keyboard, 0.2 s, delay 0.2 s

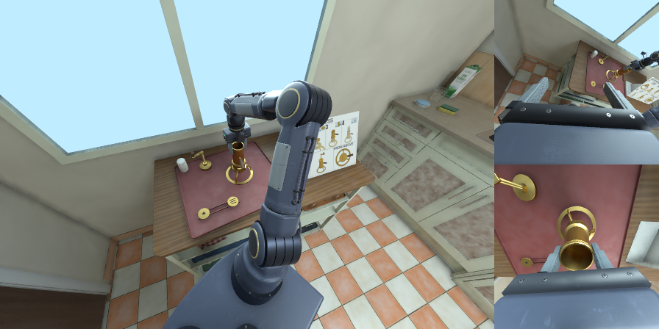R -43 539 562, 0 100 0, 89 0 46, 57. L -438 232 -31, -11 66 74, 82 -36 44, 110. Base. Head -47 49. Camera 732, 0 76 65, 100 0 0

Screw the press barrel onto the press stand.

R> d1 f9 x14
